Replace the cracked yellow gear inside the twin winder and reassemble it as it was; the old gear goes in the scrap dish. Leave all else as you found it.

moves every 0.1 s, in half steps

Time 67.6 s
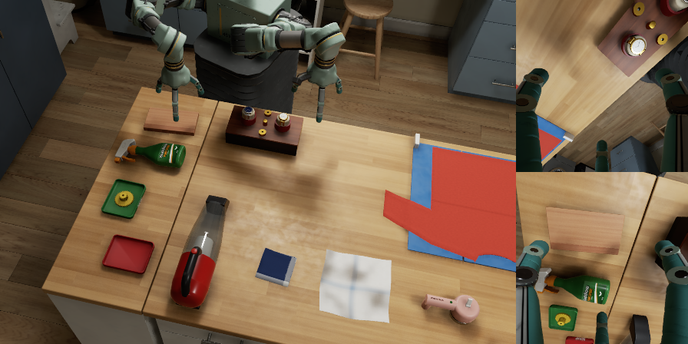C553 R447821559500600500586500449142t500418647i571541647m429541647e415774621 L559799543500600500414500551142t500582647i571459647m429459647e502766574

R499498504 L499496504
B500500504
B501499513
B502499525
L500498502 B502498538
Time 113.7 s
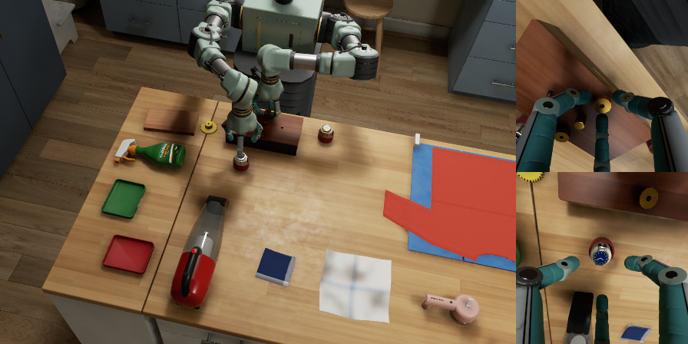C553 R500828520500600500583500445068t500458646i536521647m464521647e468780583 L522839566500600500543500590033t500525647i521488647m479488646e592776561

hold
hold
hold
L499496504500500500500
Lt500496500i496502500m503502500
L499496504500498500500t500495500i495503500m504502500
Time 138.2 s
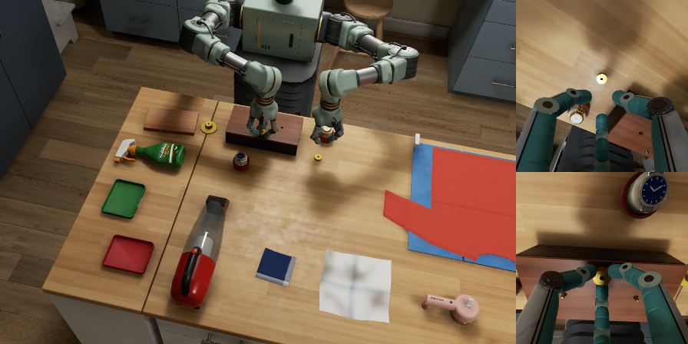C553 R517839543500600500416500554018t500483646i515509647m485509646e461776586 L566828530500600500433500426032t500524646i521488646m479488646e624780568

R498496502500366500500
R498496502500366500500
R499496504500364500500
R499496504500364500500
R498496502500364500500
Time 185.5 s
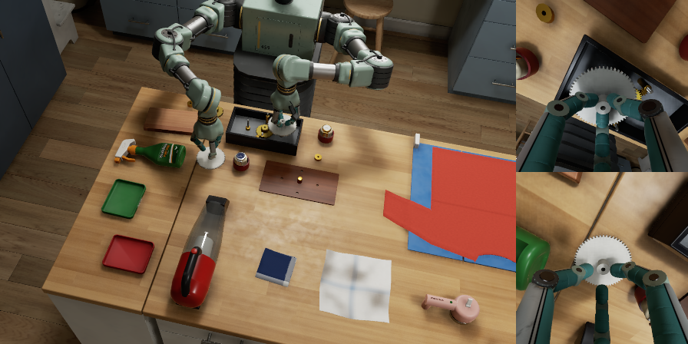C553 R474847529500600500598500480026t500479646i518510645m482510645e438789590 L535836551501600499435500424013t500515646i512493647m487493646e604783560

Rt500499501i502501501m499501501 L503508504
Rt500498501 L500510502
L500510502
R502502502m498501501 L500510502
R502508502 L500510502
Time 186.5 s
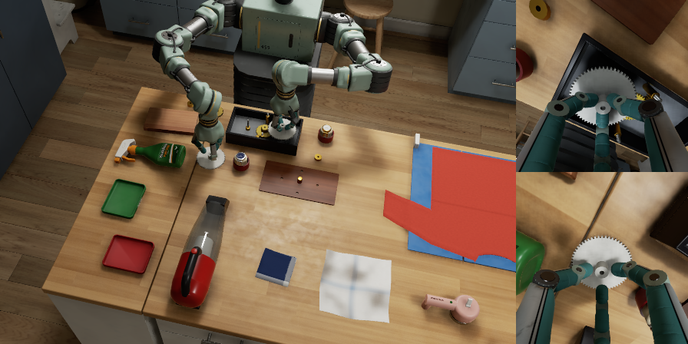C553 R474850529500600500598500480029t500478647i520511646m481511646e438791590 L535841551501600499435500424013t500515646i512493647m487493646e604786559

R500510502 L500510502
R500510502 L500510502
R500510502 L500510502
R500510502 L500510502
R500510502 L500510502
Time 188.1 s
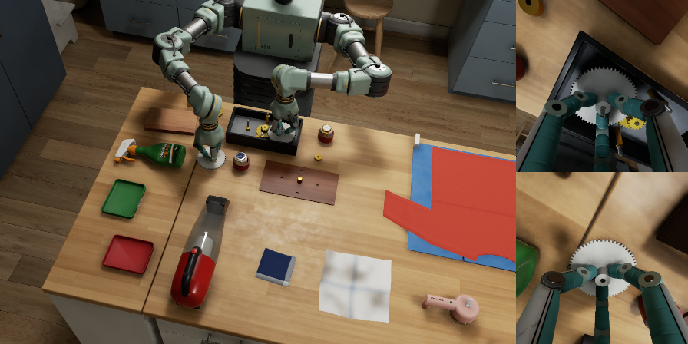C553 R474854529500600500598500480018t500484647i515509647m485509647e438793590 L535846551501600499436500423018t500518647i514492647m485492646e604790558

R500496502t500501499i499499499m501499499 L500468502t500505500i506497500m495497500
R500492502t500509495i489493493m511493493 L500448502t500503500
R501472504t500516490i480488486m520488486 L504442489i503498500m498498500
R505444507t500521488i474485482m525485482 L510452472
R519416519i475486483m525486483 L522470440500502500500
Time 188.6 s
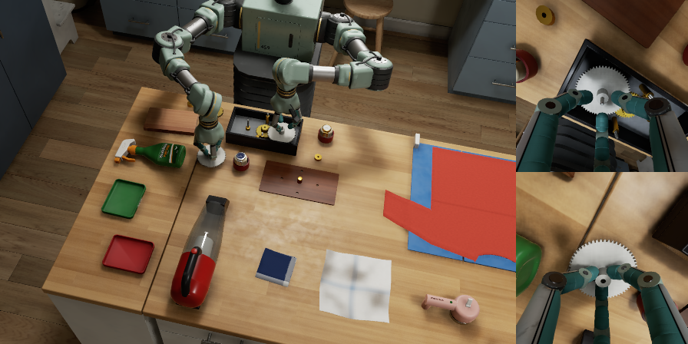C553 R474850529500600500598500480013t500487646i513508646m487507645e438791590 L535837549501600499436500423029t500522647i520489647m481489646e604783560

R536404535m524487484 L532482412
R558416555i476485483m524488484 L539494392
R573436571 L541500384500502502500
R585464583 L541510380
R587482587 L539518382
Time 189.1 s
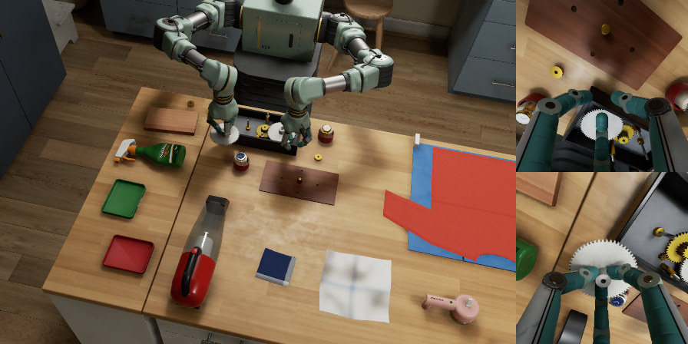C553 R487834540500600499598500480013t500487646i513508646m487506645e440780593 L543836525500600500435500424029t500522647i520489647m481489646e604783560

R587494587t500519489m525489484 L537534391498502500500
R582498580 L533548405
R568504566 L524556435498502500500
R549508549502502500500 L512550464498502500500
R525506528 L504532487
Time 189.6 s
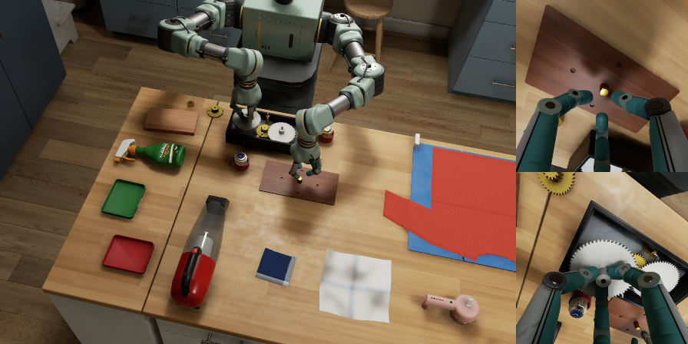C553 R504835556500600500598500479013t500487646i513508646m487507645e443780591 L550846506500600500434500425029t500522647i520489647m481489646e599789557

hold
R501498506
L499498504
hold
hold
hold
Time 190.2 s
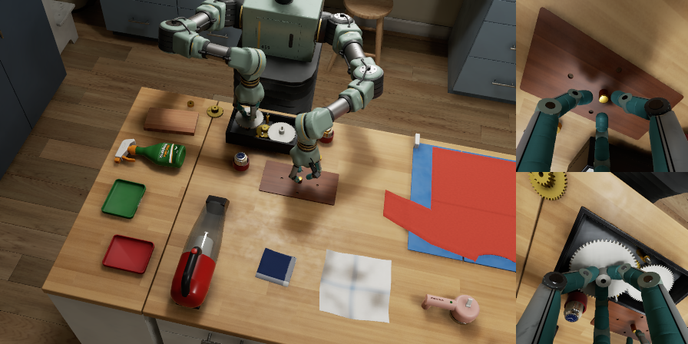C553 R506835558500600500598500479013t500487646i513508646m487507645e444780591 L550848505500600499433500425029t500522647i520489647m481489646e599791557

R498498500i476484482m525490484 Lt500499500i499501500m501501500
R494500501
R492502501502500502500
R494502501
R496504503
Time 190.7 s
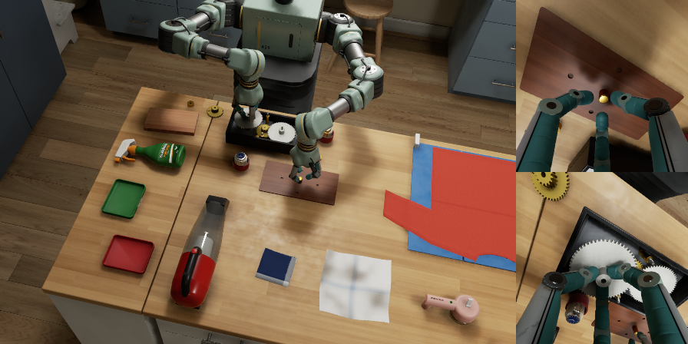C553 R505836558499600501598501479013t500487646i514508646m488507645e444780591 L550848505500600500433500425027t500522647i519490647m482490646e599791557

R498506502502500500500
R498510502
R498510502 L499500504
R500510502 L499504504
R501510504 L499506504
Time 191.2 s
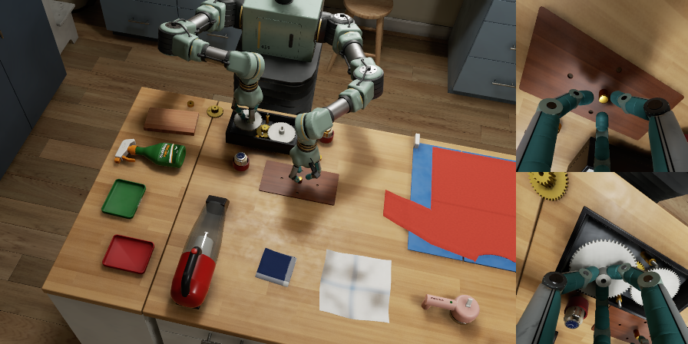C553 R504838558500600502598501479013t500487646i514508646m488507645e443782590 L550848505500600500433500425027t500522647i519490647m482490646e599791557

R500510502 L498506502
R498510502 L498506502
R498510502 L498508502
R499510504 L499508504
R501510504 L499508504
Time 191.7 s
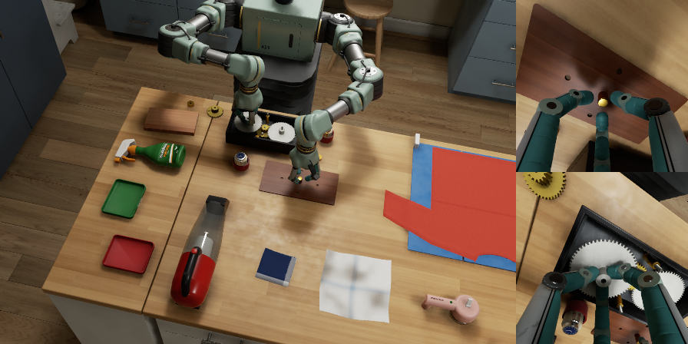C553 R505841558500600502598501479013t500487646i514508646m488507645e443784590 L549850505500600500433500425027t500522647i519490647m482490646e599792557

R500510502 L499508504
R500510502 L500508502
R498510502 L500508502
R498510502 L501508504
R498510502 L501508504
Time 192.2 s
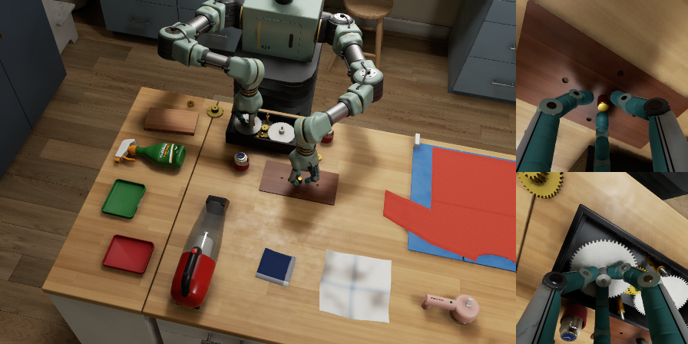C553 R504844558500600502598501479013t500487646i514508646m488507645e443786589 L549853505500600499433500425027t500521647i519490647m482490646e599794556

R500510502 L499506504
R500510502
L498500502
R499502504
hold
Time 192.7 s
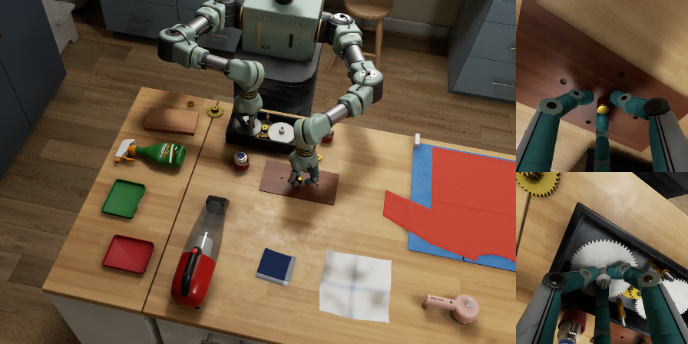C553 R505846557499600502598501479013t500487646i514507646m488507645e443787589 L549854505500600500433500425027t500521647i519490647m482490646e599795556

hold
R500498502
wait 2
Ri474485482m525490485
L501496504
hold
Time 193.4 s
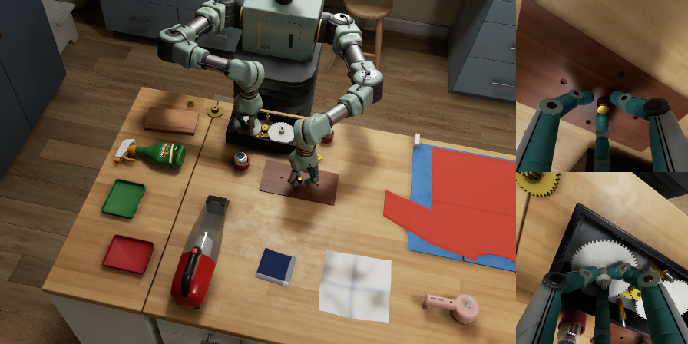C553 R505846558500600502598501479013t500487646i514508646m488508645e442787589 L549854505500600500433500425027t500521647i519490647m482490646e599795556

hold
Rt500510495i486492492m513495493 L499496504t500495500i495503500m504502500
Rt500499500i499500500m500499500
Rt500498500i501501500m499501500 Lt500494500i495503500m504502500
R498496502t500498500i502501500m498501500 Lt500495500i494503499m504502500
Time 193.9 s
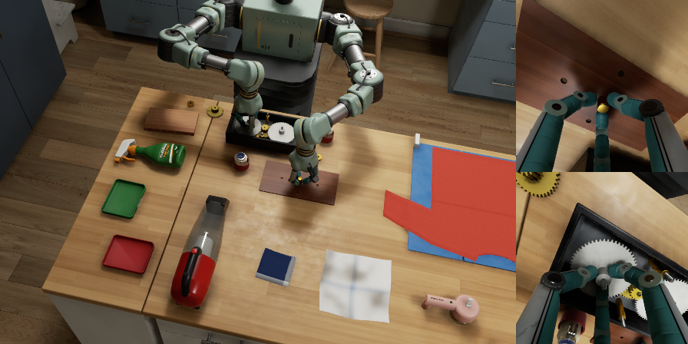C553 R505846558500600502598501479017t500485646i516509646m486508646e442787589 L549854505500600499433500425016t500516647i514492647m485492647e599794556

R498494502t500497500i503501500m497502500 Lt500499500i494503500m504502500
R498488502t500494500i504502500m495503500 Li497501500m504502500
R501468504i504502500 Lt500494497i494504496m505503497
R499448504500498500500t500496500i502502500 L501494504t500484492i482511487m517510489
R491442510500484500500 L499472506t500479489i476514482m523513483
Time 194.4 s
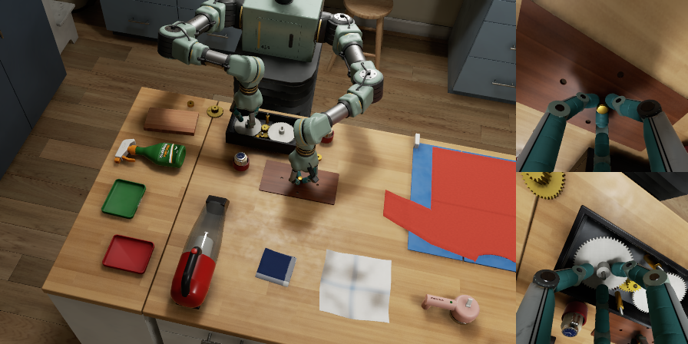C553 R504840558500600502598501480028t500478646i520511646m481511646e443784590 L549854505500600500433500425010t500513646i511494646m488493646e599794556

R478450516500464500500 L496442511t500481490i477513484
R453466532500432500500 L483416529500500500500t500481489i476513483m523513483
R429480546500406498500 L468404552
R410490556500388498500 L452416579t500479487i473515479m526515480
R404494558500382498500 L441436595t500476485i471517476m528517477
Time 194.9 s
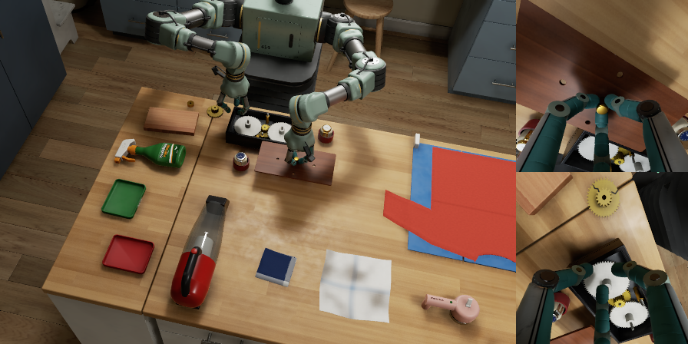C553 R491835566499600501591500541029t500478646i520511646m481511646e432778598 L543837515500600499433500425009t500512646i510494646m489493646e599784559

R405498560500378498500m499500500 L437462606i470517475m530517476e490484504
R407502560500376498500 L435478610t500476485
R407506560500376500500 L436490612
R406510558500376500500 L434496612
R406516558500376500500 L435498610
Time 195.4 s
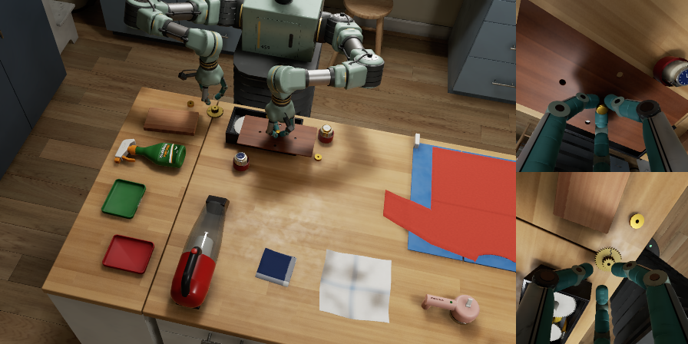C553 R470836579500600500519500598029t500478646i520511646m480511646e413778616 L528834540500600499433500425009t500512646i510494646m489493646e597781559

R410524558500376500500 L440498603
R417538552500380500500 L451502585
R430548544500386500500 L467508560
R454552530500406500500 L483506533
R478546516498430502500
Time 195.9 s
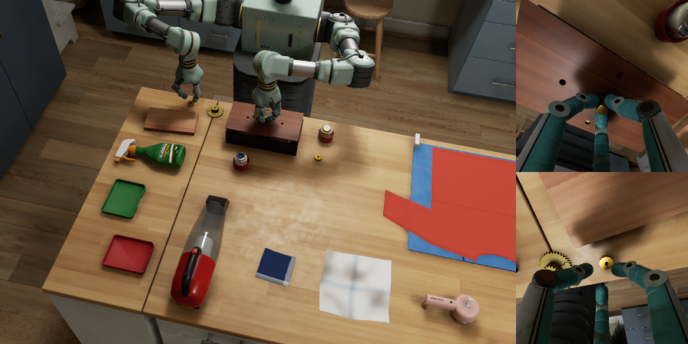C553 R454845588501600500443500582029t500478646i520511646m480511646e401785634 L520835555500600499433500425009t500512646i510494646m489493646e590782559

R495528507500460502500
hold
R503500504500496500500
hold
hold
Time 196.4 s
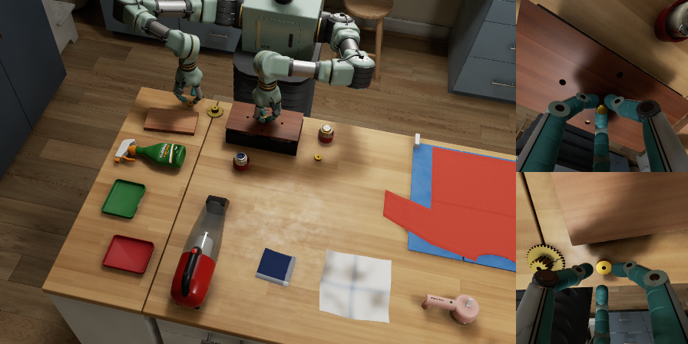C553 R453849589500600500429500571029t500478646i520511646m480511646e400787635 L519835555500600500433500425009t500512646i510494646m489493646e589782559

R502496502
hold
L504498501
R504496499 L506498501
hold
R504496501
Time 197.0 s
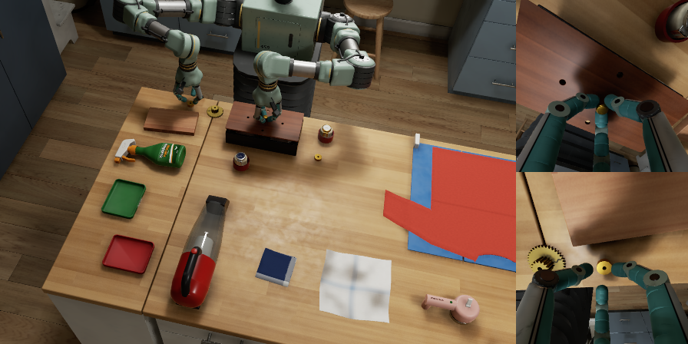C553 R453849589500600500429500571029t500478646i520511646m480511646e400787634 L520835555500600500433500425009t500512646i510494646m489493646e590782559

Li469516476
hold
hold
Rt500498500i502501500m499501500 L502500500
L502504500
R502500502 L502506500
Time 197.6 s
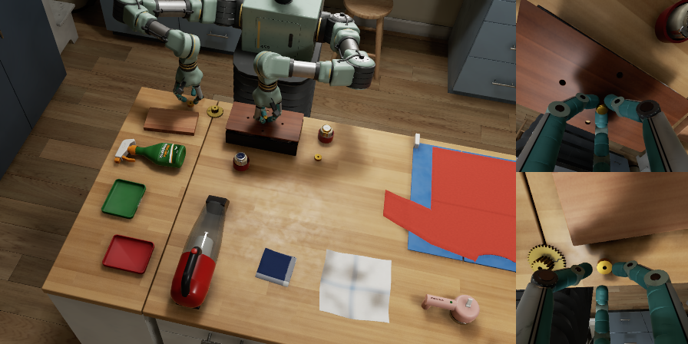C553 R453849589500600500429500571032t500477646i521512646m480512646e400787634 L520836554500600500433500425009t500512646i510493646m489493646e590783558

R500504502 L502506502
R501508504e498500500 L502504502
R499510504 L502504502
R501510504 L502504502
R501512504 L502504502
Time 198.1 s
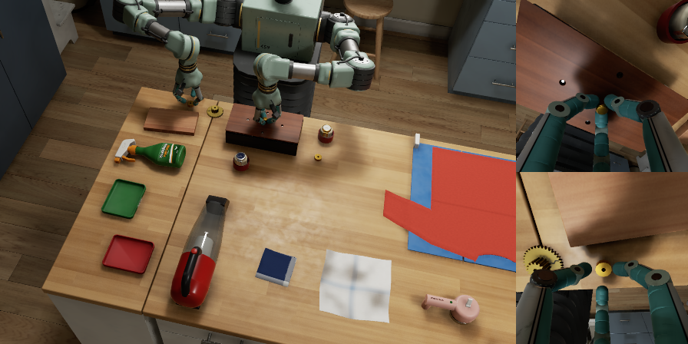C553 R453851589500600500429500571033t500476646i522513646m479512646e399787635 L520837554500600500434500425009t500512646i510493646m489493646e590784558

R501512504 L502502502
R500510502 L502502502
R500510502 L502502502
R502510502 L502502502
R502510502 L502502502
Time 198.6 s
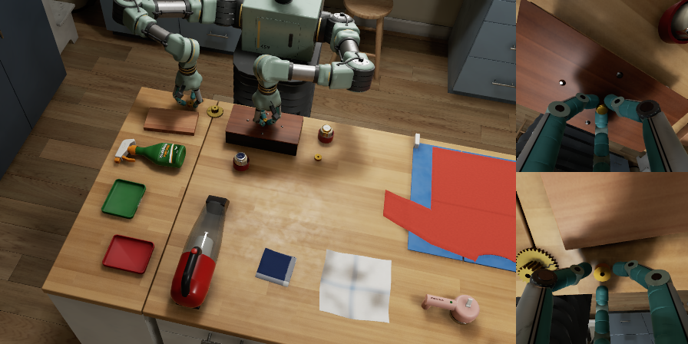C553 R452854590500600500429500571033t500476646i522513646m479512646e399789635 L520839554500600500433500425009t500512646i510493646m489493646e590785558

R502508502 L503504504
L503506504
L502504502
hold
hold
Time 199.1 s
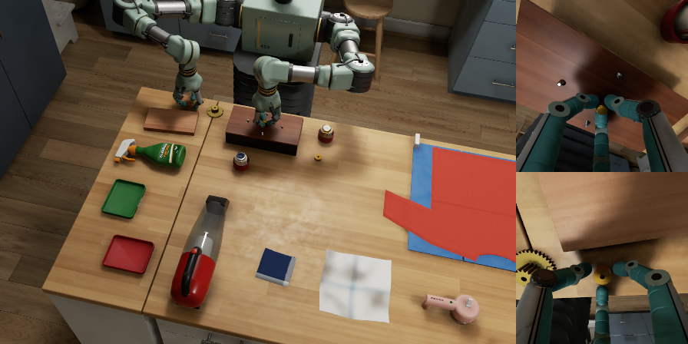C553 R452855590500600500429500571033t500476646i522513646m479512646e399789634 L520840554500600500433500425009t500512646i510493646m489493646e590786557

Rt500504500i496498500m503498500 L502500502t500485491i480510487m520511487
Lt500497499i496502499m504502499
Rt500504500i496498500m503498500 Lt500501500i501500500m499500500
Rt500504500i496497500m504498500 Lt500502500i502499500m498499500
Rt500504500i496497500m503498500 L502500502t500503499i502498499m497499499
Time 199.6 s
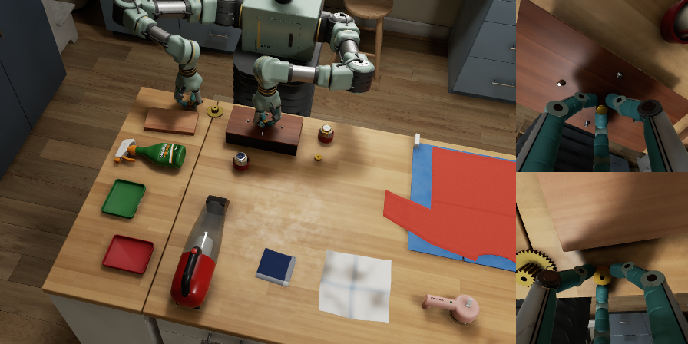C553 R452855590500600500429500571023t500481646i517510647m483510646e399789634 L520840554500600500433500425014t500515646i512492647m486491646e590786557

Rt500504500i498499500m504498500 L502498502t500506500i506497500m495497500
Rt500501500i498499499m501499500 L502494502t500510500i510495500m492496500
R502492502500496500500t500506497i491495495m508495496 L503486504t500507500i508496500m494497500
R506470501500484500500t500511494i484490491m514491491 L505470503t500504500i504498500m497499500
R513446496500468500500t500515493i481488489m518489489 L508454501500498500500
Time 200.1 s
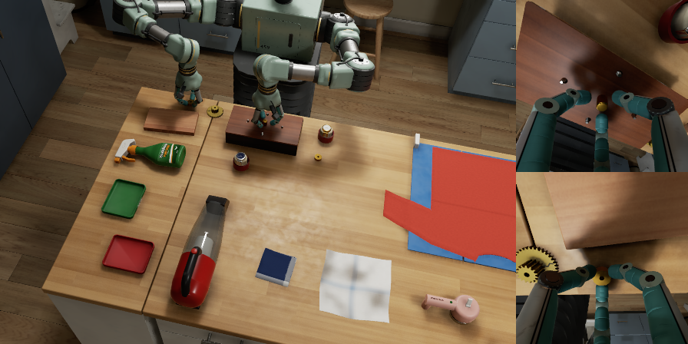C553 R453853589500600500425500567019t500483646i515509646m485509646e399789634 L520837554500600500434500425032t500524646i521487646m479488646e590784558

R534424482500444500500t500512495i485490492m515491492 L528452487500492500500t500501501
R555416465500424500500t500509496i488492494m511493494 L555464475500484500500
R577424449500410502500t500510495 L586480457500476500500
R591438438500406502500t500511495i487492493m512493494 L609492445500472500500
R599456435500406500500t500512494i485491492m514492493 L620500440500470500500
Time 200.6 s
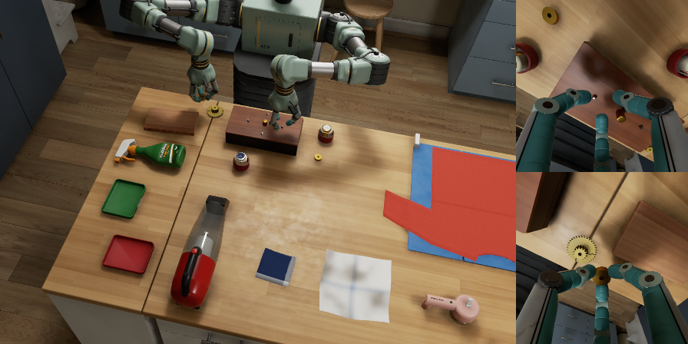C553 R467837579499600500401499511019t500483646i515509646m485509646e409776623 L535832546500600500446500416033t500525647i521487646m479488646e601781560

R602468432500406498500t500514493i483490490m516491491 L620508440500470500500
R602478432500406498500i483489489m516490490 L618518442500470500500
R604482432498404500500t500510495i488492493m511493494 L612530445500470500500
R604486430498404500500i489492494 L603550450500470500500
R604490430498404500500 L586566457500470500500
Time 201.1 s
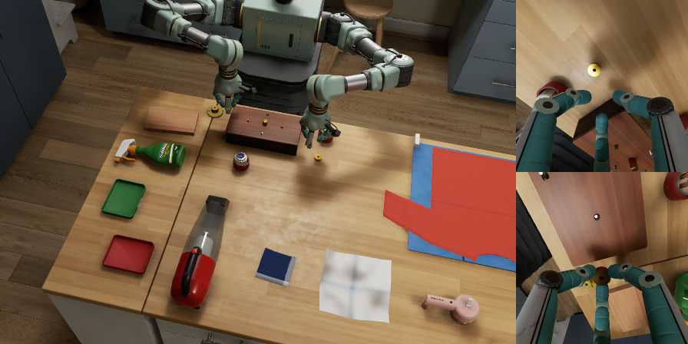C553 R488833565499600500415500447019t500483646i515509646m486509646e430770604 L558837534500600500465500406033t500525647i521487646m479488646e621785565

R602494430500406500500 L558568472500476498500e535556500
R602496432500406500500 L530560487500482498500e520550497
R596498433500408498500 L508536499
R591498438500414498500t500512494i486491492m512491493 L500514502498496500500
R573498451498430498500t500510495i488493493m510492494
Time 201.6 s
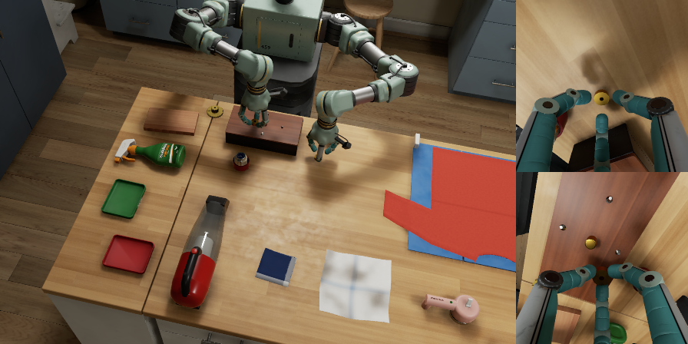C553 R513833547500600501477501403019t500483646i515509646m485509646e455770591 L567849529500600500477500403033t500525647i521487646m479488646e627794565

R555498465498448500500t500511495i487492493m511492494
R529496481498470500500t500510495i489492494m510493494
hold
R500496502498496498500
hold
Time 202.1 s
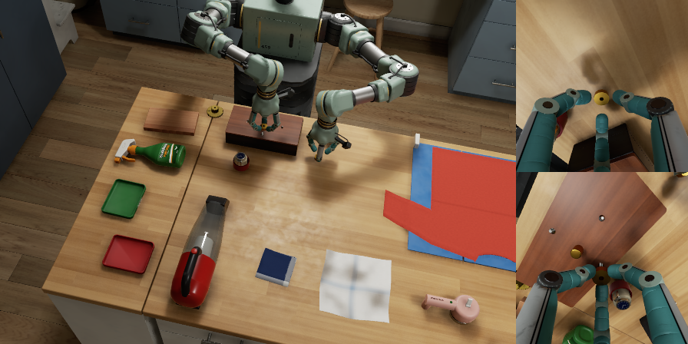C553 R518833543500600500495500400019t500482646i515508646m485508645e464771588 L566849529500600500477500403033t500525647i521487646m479488646e627794565

hold
R498498502
hold
R496500503 L496498503
R495500505
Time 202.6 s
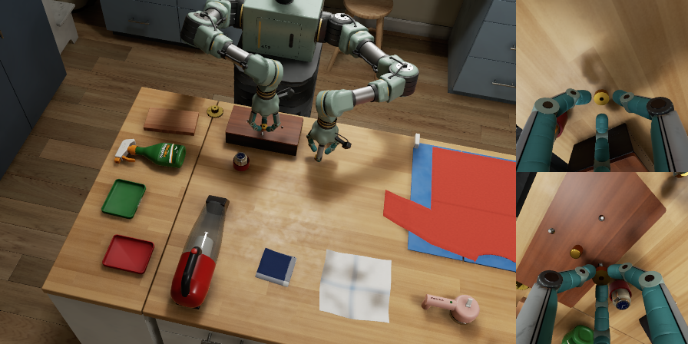C553 R518833543500600500496500400019t500482646i515508646m485508645e463771588 L567849529500600500477500403033t500525647i521487646m479488646e627794565

hold
hold
L499496504
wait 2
R496506503 L497508509
R494514501 L498520512
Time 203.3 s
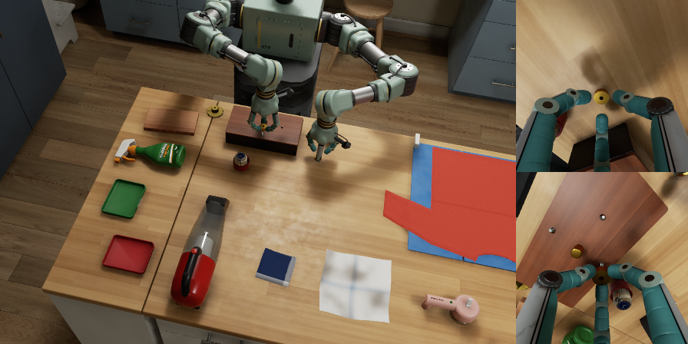C553 R518833543500600499495499400019t500482646i515508646m485508645e463771588 L566849530500600500477500403033t500525647i521487646m479488646e627794565

R494520501 L498530511
R496520501 L499530506
R498516502 L499520504
R498512502
R499510504 L498498502
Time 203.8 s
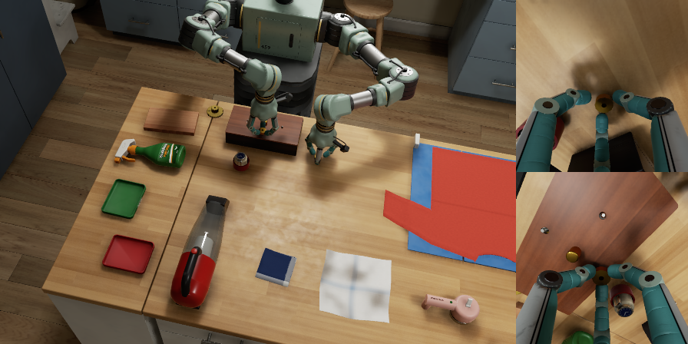C553 R517838543500600500495500400019t500482646i515508646m485508645e462774587 L566855531500600500477500403033t500525647i521487646m479488646e628798565

R499508504
R498506502
hold
hold
R498498502500546500500t500511495m510492495
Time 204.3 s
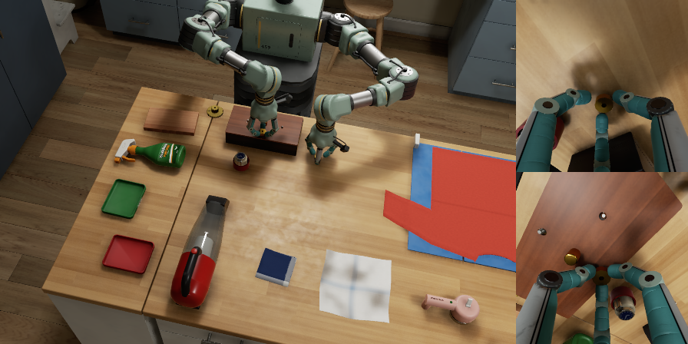C553 R517839543500600500495500400019t500482646i515508646m485508645e462774587 L566855531500600500477500403033t500525647i521487646m479488646e628798565

R496498503500592500500
R496500503500626500500 L498498502
R496500503500634500500
R498498502500636500500t500512495i488492494m510492494
R498498502500636498500t500513494i486491493m512490493
